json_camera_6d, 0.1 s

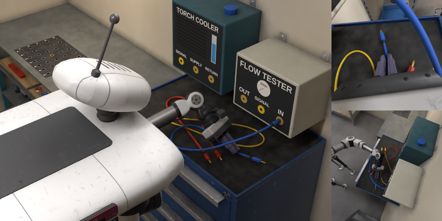R 245 137 1795, 64 77 0, -58 48 -65, 7. Base. Camera 2143, -2 -81 -58
{"arm": {"position": [0.245, 0.137, 1.795], "rotation": [0.501, -0.418, -0.757, -0.584, 0.483, -0.653], "gripper": 0.007}, "base": [0.000, 0.000, 0.000]}

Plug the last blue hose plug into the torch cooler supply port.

{"arm": {"position": [0.243, 0.139, 1.797], "rotation": [0.502, -0.407, -0.763, -0.597, 0.475, -0.646], "gripper": 0.032}, "base": [0.000, 0.000, 0.000]}
